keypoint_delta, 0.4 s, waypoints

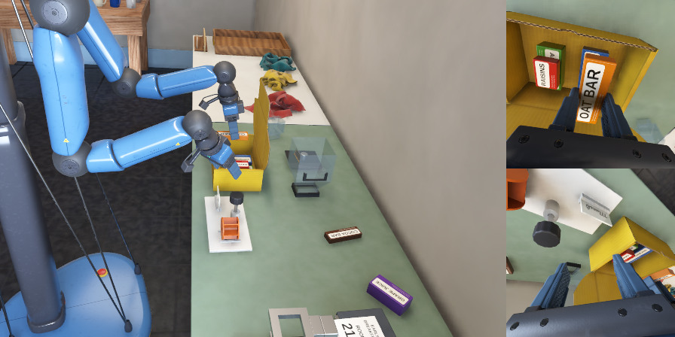R -15 681 1063, 36 83 43, -76 0 65, 66. L -2 706 1335, 21 98 2, -11 0 99, 35. Base. Camera 837, 5 54 84, 100 -9 0

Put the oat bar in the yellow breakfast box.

R500500500500500500500500500 L513550501500500496499500505 B500500500
